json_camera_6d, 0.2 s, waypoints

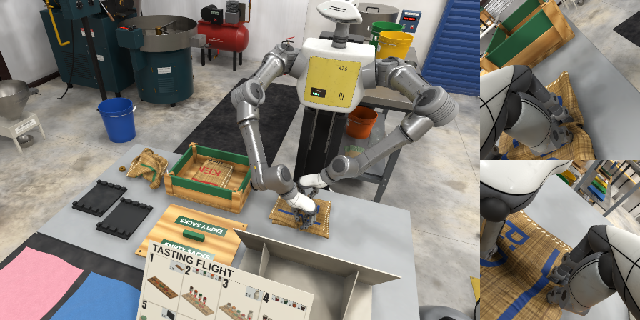R 235 231 1195, -1 80 59, 96 17 -21, 5, tips 16 34 135, 25 54 136, 6 57 137, -12 52 132. L 264 156 1295, -5 80 60, 96 20 -19, 3, tips 16 -35 135, 25 -54 136, 7 -54 136, -12 -53 132. Base. Camera 918, 2 -80 -60
{"right": {"position": [0.235, 0.231, 1.195], "rotation": [0.269, -0.571, 0.775, 0.963, 0.166, -0.212], "gripper": 0.005, "thumb": [0.016, 0.034, 0.135], "index": [0.025, 0.054, 0.136], "middle": [0.006, 0.057, 0.137], "ring": [-0.012, 0.052, 0.132]}, "left": {"position": [0.264, 0.156, 1.295], "rotation": [0.271, -0.569, 0.776, 0.962, 0.198, -0.190], "gripper": 0.003, "thumb": [0.016, -0.035, 0.135], "index": [0.025, -0.054, 0.136], "middle": [0.007, -0.054, 0.136], "ring": [-0.012, -0.053, 0.132]}, "base": [0.000, 0.000, 0.000]}

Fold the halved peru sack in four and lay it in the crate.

{"right": {"position": [0.233, 0.221, 1.188], "rotation": [0.286, -0.570, 0.771, 0.958, 0.176, -0.226], "gripper": 0.000, "thumb": [0.023, 0.084, 0.108], "index": [0.018, 0.027, 0.121], "middle": [0.005, 0.038, 0.126], "ring": [-0.011, 0.052, 0.132]}, "left": {"position": [0.265, 0.145, 1.288], "rotation": [0.288, -0.567, 0.772, 0.957, 0.208, -0.203], "gripper": 0.000, "thumb": [0.023, -0.084, 0.108], "index": [0.017, -0.026, 0.120], "middle": [0.005, -0.038, 0.127], "ring": [-0.012, -0.051, 0.132]}, "base": [0.000, 0.000, 0.000]}
